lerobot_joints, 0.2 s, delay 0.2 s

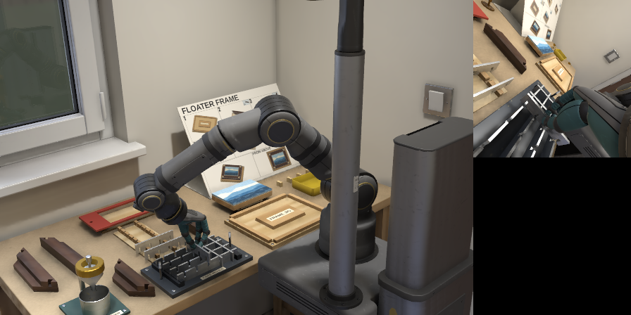R joints -77 37 -21 90 -10 89 146, 295 277 64, -2 -6 -100, 4 -100 6, 0, tips 14 34 105, 18 46 105, 4 45 105. Torso joints 523. Base. Camera -700 928 749, 73 -58 -36, -63 -77 -4
{"j1.pos": -76.7, "j2.pos": 36.8, "j3.pos": -21.4, "j4.pos": 90.4, "j5.pos": -9.5, "j6.pos": 88.8, "j7.pos": 145.7, "grip.pos": 0, "thumb_x.pos": 13.8, "thumb_y.pos": 33.8, "thumb_z.pos": 104.7, "index_x.pos": 17.8, "index_y.pos": 46.0, "index_z.pos": 105.0, "middle_x.pos": 4.0, "middle_y.pos": 45.5, "middle_z.pos": 105.2, "t1.pos": 522.7, "forward.pos": 0.0, "left.pos": 0.0, "turn_left.pos": 0.0}

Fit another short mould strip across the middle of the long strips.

{"j1.pos": -76.5, "j2.pos": 38.7, "j3.pos": -20.9, "j4.pos": 90.9, "j5.pos": -9.1, "j6.pos": 86.6, "j7.pos": 146.1, "grip.pos": 0, "thumb_x.pos": 15.1, "thumb_y.pos": 44.8, "thumb_z.pos": 100.6, "index_x.pos": 16.8, "index_y.pos": 39.1, "index_z.pos": 102.1, "middle_x.pos": 4.1, "middle_y.pos": 41.0, "middle_z.pos": 103.2, "t1.pos": 522.7, "forward.pos": -0.1, "left.pos": 0.0, "turn_left.pos": 0.0}
